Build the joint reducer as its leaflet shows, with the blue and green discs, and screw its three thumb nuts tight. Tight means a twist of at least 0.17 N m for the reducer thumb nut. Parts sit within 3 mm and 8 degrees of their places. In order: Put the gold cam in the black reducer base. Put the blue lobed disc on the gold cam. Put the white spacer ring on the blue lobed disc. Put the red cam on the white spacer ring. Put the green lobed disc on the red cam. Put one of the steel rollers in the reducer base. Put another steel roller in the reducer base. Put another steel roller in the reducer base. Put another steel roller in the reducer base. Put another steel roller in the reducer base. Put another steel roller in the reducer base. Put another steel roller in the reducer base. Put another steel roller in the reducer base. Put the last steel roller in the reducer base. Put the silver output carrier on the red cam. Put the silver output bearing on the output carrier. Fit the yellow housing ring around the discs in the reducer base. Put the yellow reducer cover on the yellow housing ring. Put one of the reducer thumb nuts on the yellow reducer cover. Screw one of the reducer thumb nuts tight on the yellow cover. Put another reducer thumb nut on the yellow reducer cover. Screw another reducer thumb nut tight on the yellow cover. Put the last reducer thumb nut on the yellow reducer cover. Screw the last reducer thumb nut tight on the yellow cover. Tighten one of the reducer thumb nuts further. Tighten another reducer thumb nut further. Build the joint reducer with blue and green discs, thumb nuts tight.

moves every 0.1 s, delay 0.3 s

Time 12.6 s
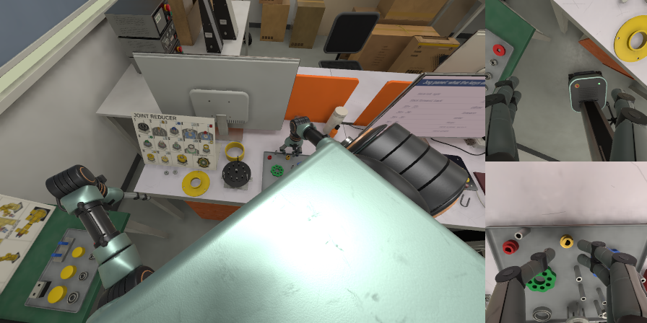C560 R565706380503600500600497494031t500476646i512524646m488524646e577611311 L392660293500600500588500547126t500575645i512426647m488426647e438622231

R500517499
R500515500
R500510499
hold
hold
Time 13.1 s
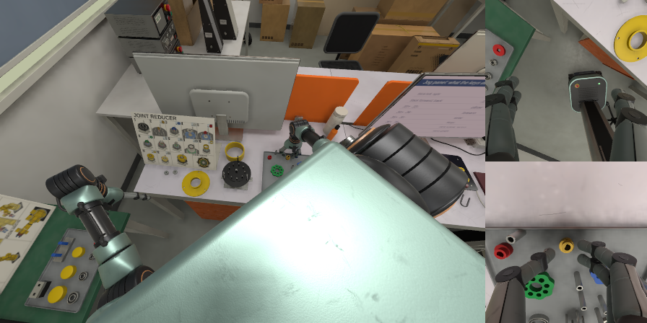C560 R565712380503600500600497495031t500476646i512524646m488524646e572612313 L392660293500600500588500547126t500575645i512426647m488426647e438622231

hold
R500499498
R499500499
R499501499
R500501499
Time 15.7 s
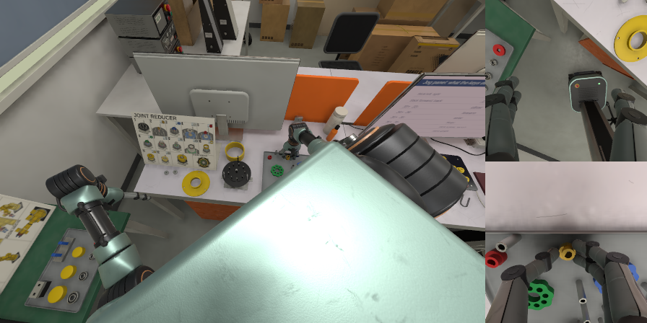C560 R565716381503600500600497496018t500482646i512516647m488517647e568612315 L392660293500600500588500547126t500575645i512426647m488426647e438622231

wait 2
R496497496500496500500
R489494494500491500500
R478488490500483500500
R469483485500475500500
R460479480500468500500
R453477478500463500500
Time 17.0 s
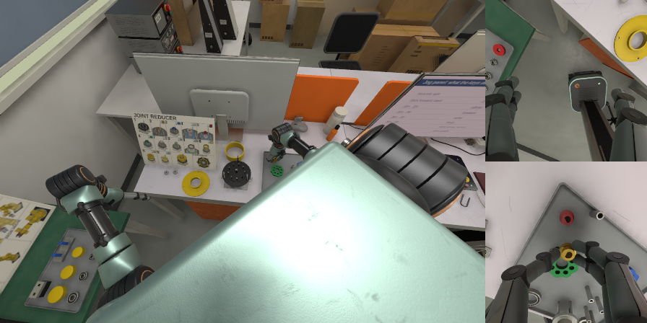C560 R541705370502600502581497558016t500483645i512516646m488516646e572618301 L392660293500600500588500547126t500575645i512426647m488426647e438622231

R452476478500462500500
R451476478499461500500
R452476479499461500500
R457479480500466501500
R464482483500471501500
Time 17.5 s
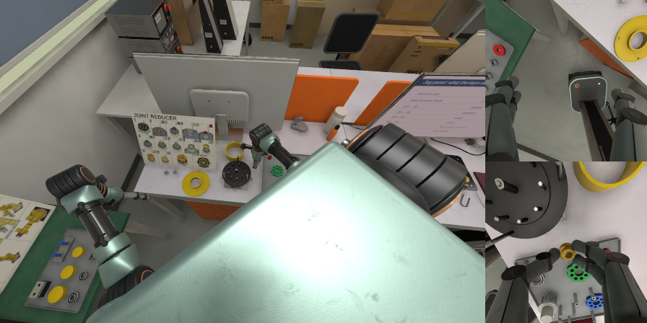C560 R515692358500600503520497598016t500483645i512516646m488516646e561625291 L392660293500600500588500547126t500575645i512426647m488426647e438622231

R477488488500480500500
R486492493500488500500
R494496497
R498498499
R501499499500500500500
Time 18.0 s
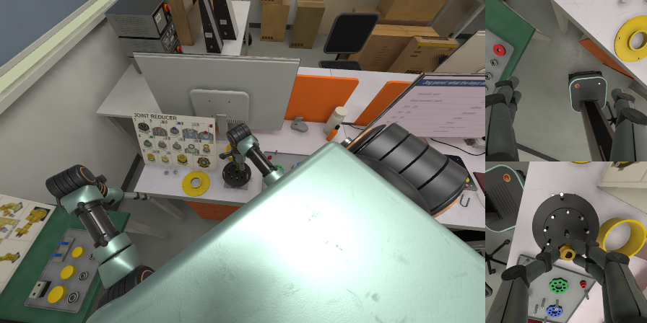C560 R494682349498600503463497593016t500483645i512516646m488516646e544628284 L392661293500600500588500547126t500575645i512426647m488426647e438622231

R501499499
R501500499
R501502499
R501506499
R501512499
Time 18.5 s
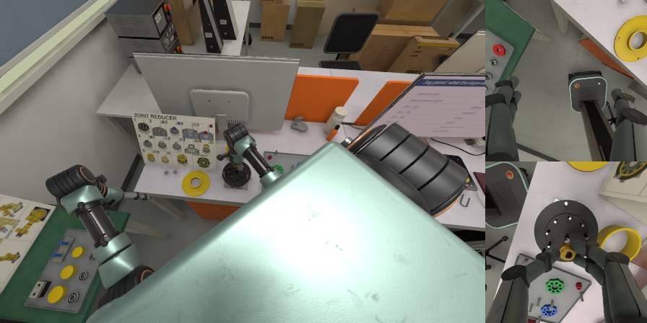C560 R492681348498600502459497591016t500483645i512516646m488516646e541628283 L392660293500600500588500547126t500575645i512426647m488426647e438622231

R501515499
R501512500
R501508499
R500503499
hold
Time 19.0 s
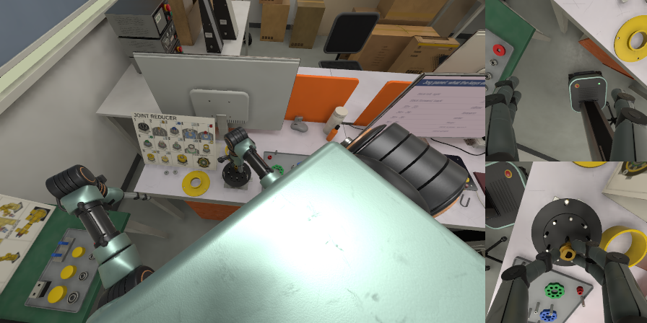C560 R492687348498600502459497591016t500483645i512516646m488516646e542628283 L392660293500600500588500547126t500575645i512426647m488426647e438622231

hold
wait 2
R501499500
hold
R501499500
hold
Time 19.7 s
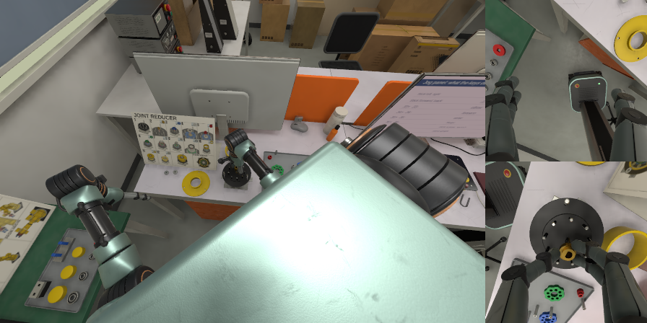C560 R492689348498600502459497591016t500483645i512516646m488516646e542628283 L392660293500600500588500547126t500575645i512426647m488426647e438622231

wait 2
R500500499
R499502499
R499503499
R500503499
R501504498
R501504498
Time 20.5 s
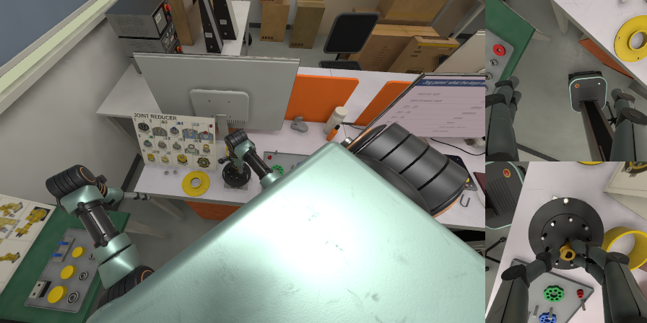C560 R492690348498600502459497591016t500483645i512516646m488516646e541628283 L392660293500600500588500547126t500575645i512426647m488426647e438622231

R501504499
R500504500
R500504499
R500504499
R501505499
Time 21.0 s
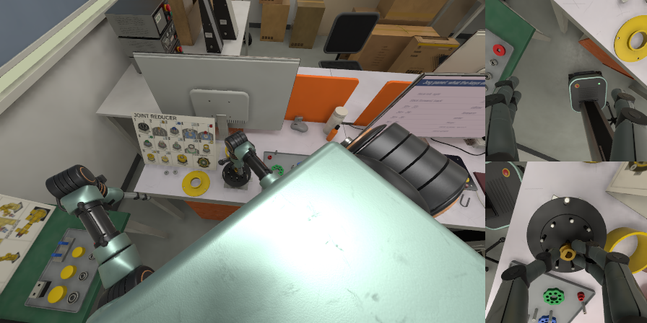C560 R492692348498600502459497591016t500483645i512516646m488516646e541628283 L392660293500600500588500547126t500575645i512426647m488426647e438622231

R500504499
R500504499
R500504499
R501504499
R500504499
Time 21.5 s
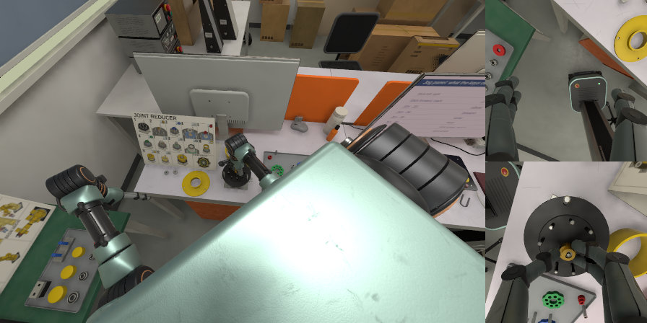C560 R492695348498600502459497591016t500483645i512516646m488516646e541628283 L392660293500600500588500547126t500575645i512426647m488426647e438622231

R500504499
R500504499
R501504499
R500503499
R500502499
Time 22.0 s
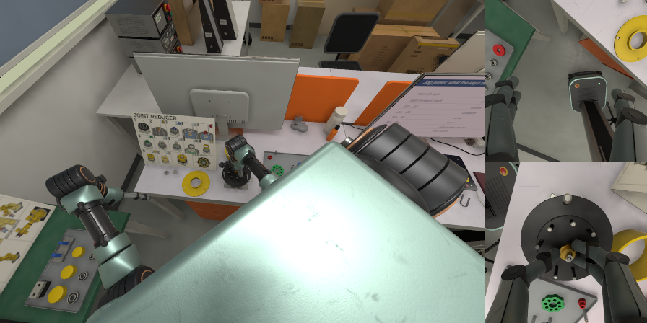C560 R492698348498600502459497591016t500483645i512516646m488517646e541628283 L392660293500600500588500547126t500575645i512426647m488426647e438622231

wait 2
Rt500508497i500494498m500493498
Rt500503499i500498499m500498499
Rt500499500i500501500m500501500
Rt500498500i500502500m500502500
Rt500497500i500503500m500503500
Rt500496500i500503500m500503500
Ri500503500
Rt500497500
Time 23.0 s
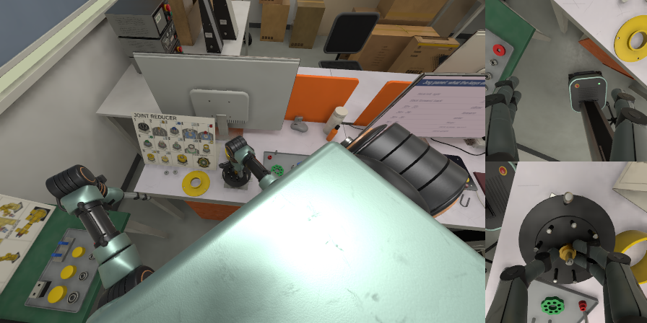C560 R492700348498600502459497591022t500480645i512519646m488520647e540628284 L392660293500600500588500547126t500575645i512426647m488426647e438622231

Rt500497500
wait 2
R501498499
R501497499
R501492500t500500501
R500485500t500496501i500505500m500505500
R500471499t500487500i500514500m500514500
R503461499t500480500i500521500m500521500
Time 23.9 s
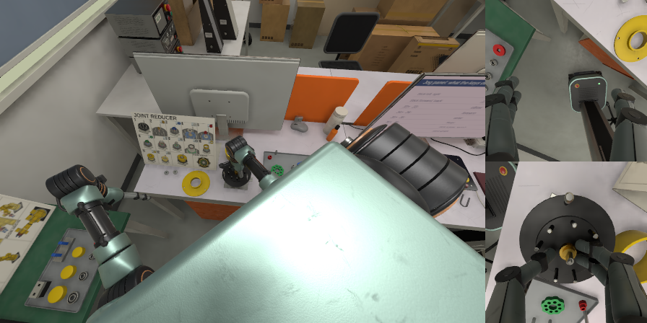C560 R492699348498600502459497591027t500477645i512521646m488521647e540628283 L392660293500600500588500547126t500575645i512426647m488426647e438622231

R512460501500502500500t500478500i500523500m500523500
R524467504499506500500
R541487507499510500500
R554508509499512500500
R559516510500514500500
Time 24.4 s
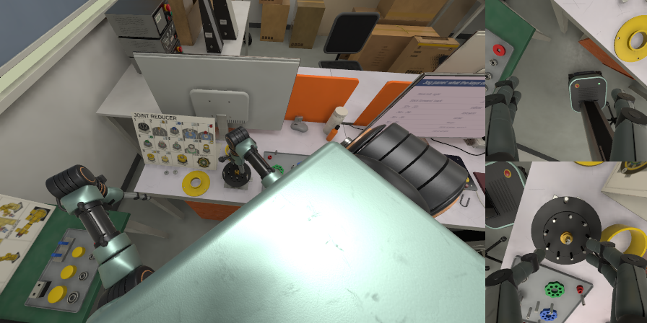C560 R494684349498600503460496592065t500458646i512540647m488540647e544628283 L392661293500600500588500547126t500575645i512426647m488426647e438622231

R560517510500514500500
R559516509499514500500
R559516509500514500500
R558516509500514499500
R558516509500514499500
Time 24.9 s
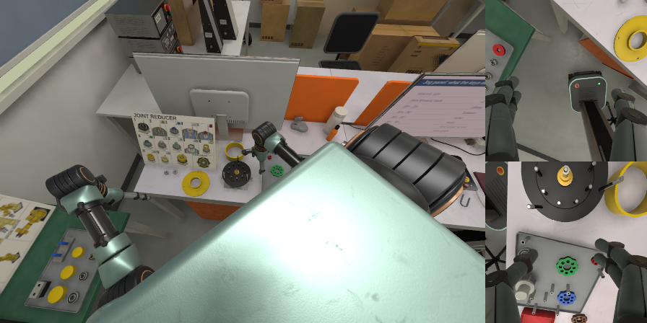C560 R521686353499600502482497598081t500451646i512548647m488549647e572621290 L392660293500600500588500547126t500575645i512426647m488426647e438622231

R558516509500514500500
R560517509500514500500
R560517509500514500500
R557516509500513500500
R551515508500512500500
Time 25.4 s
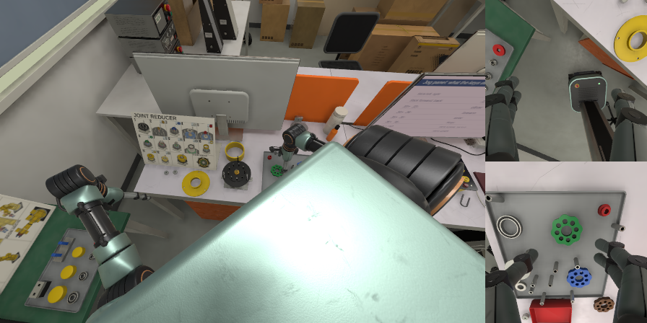C560 R554695359500600501508499600081t500450646i512549647m488549647e594607296 L392660293500600500588500547126t500575645i512426647m488426647e438622231

R541515506501511499500
R525514503501506499500
R510512500
R502507499500500500500
R500501499
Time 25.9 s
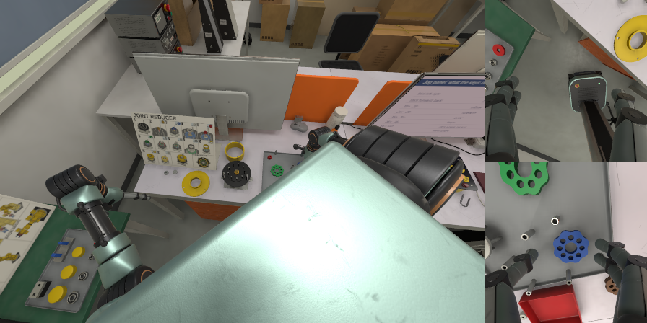C560 R582705364500600501532499595081t500450646i512549647m488549647e598601300 L392660293500600500588500547126t500575645i512426647m488426647e437622231

hold
hold
R500503499
R500508500
R500512500
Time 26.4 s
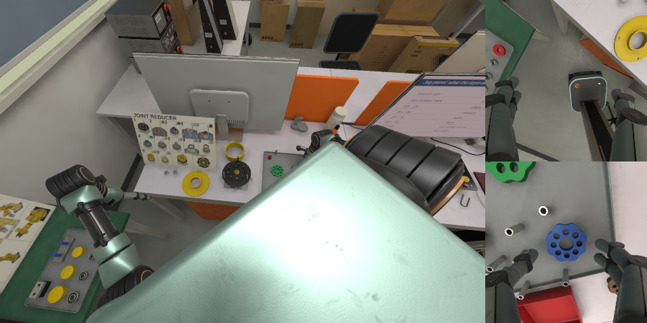C560 R585708365500600501534499594081t500450646i512549647m488549647e596603301 L392660293500600500588500547126t500575645i512426647m488426647e437622231

R500515500
R500513499
R500507498
R499503498
R500500499
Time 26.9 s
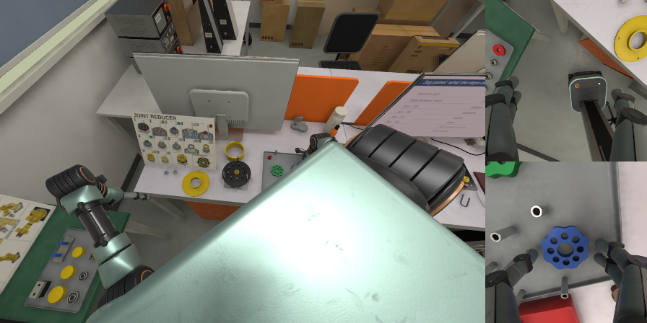C560 R585715365500600501534499594081t500450646i512549647m488549647e591607301 L392660293500600500588500547126t500575645i512426647m488426647e437622231

hold
Rt500505500i500496500m500496500
Rt500506500i500495500
Ri500495500m500495500
Ri500495500m500495500
Ri500495500m500495500
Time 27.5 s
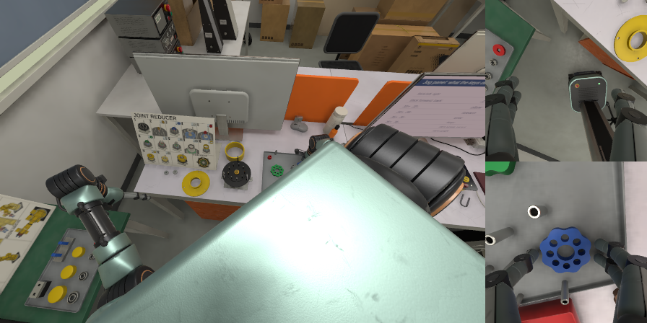C560 R585716365500600501534499594077t500453646i512546647m488547647e589608302 L392660293500600500588500547126t500575645i512426647m488426647e438622231

R500500499t500502500i500495500m500495500
Rt500504500i500495500m500495500
Ri500495500m500495500
Rt500499500i500499500m500495500
Rm500499500
Rt500505500i500497500m500497500
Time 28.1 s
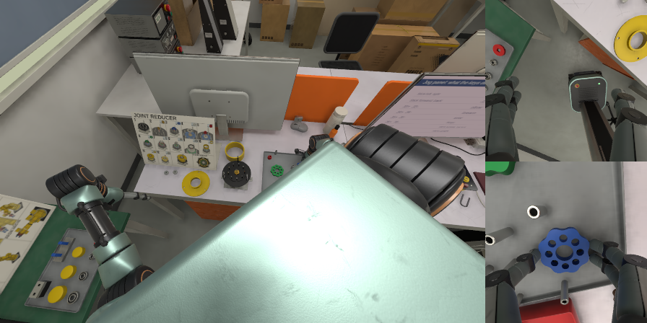C560 R585716365500600501534499594068t500456646i512540647m488541647e589608302 L392660293500600500588500547126t500575645i512426647m488426647e438622231

Rt500510499i500494499m500495499
Rt500514499i500491499m500492499
Rm500492499
Rt500513499i500490499m500491499
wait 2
R500493499
R500485499
R499472499
R493462497500502500500
R476461494500510500500
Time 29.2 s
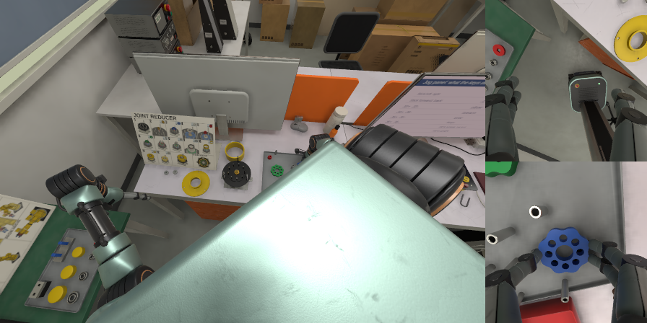C560 R585714365500600501534499594064t500458645i512539646m488539646e590608302 L392660293500600500588500547126t500575645i512426647m488426647e438622231

R458467491500518500500
R447476490500523500500
R442481489500524500500
R440484489500525501500
R442485489500525501500
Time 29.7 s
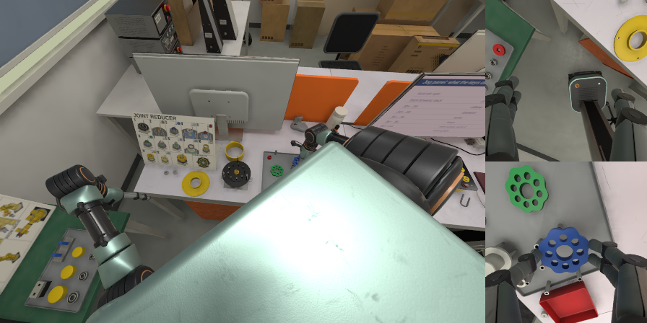C560 R572697363501600502550498587064t500458645i512539646m488539646e601598300 L391660293500600500588500547126t500575645i512426647m488426647e437622231

R442485489500524500500
R442485489500524500500
R442485489500524500500
R442485488500524500500
R440484488500525500500
